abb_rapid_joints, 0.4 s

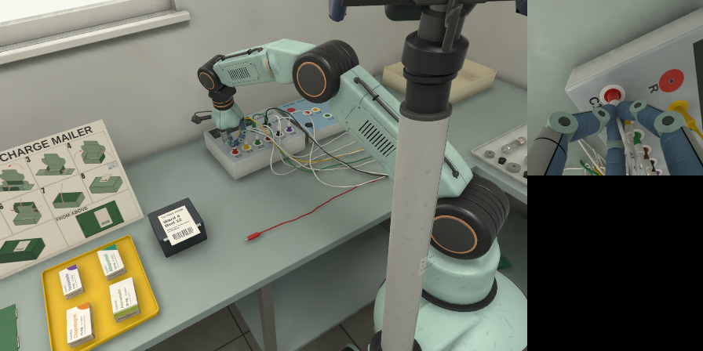R joints -17 46 59 -12 66 75, 622 156 115, 9 -13 -99, 59 -79 16, 0, tips 0 -5 145, 9 5 147, -6 4 147. Torso joints 269. Base. Camera -252 528 785, 67 -36 -65, -52 -85 -6
MoveAbsJ [-17.2,45.6,58.7,-12.0,65.7,74.9], vmax, fine, tool0;
g_MoveTo 0.0;
Set_thumb [0.0,-5.0,145.4];
Set_index [8.7,5.0,146.9];
Set_middle [-6.0,4.3,146.7];
Set_torso [269.2];
Set_base [0.0,0.0,0.0];

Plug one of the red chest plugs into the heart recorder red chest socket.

MoveAbsJ [-17.1,46.3,58.1,-11.8,66.0,74.7], vmax, fine, tool0;
Set_thumb [0.0,0.0,143.4];
Set_index [-1.3,-1.0,141.9];
Set_middle [4.0,-2.7,141.7];
Set_base [0.0,-0.1,0.0];
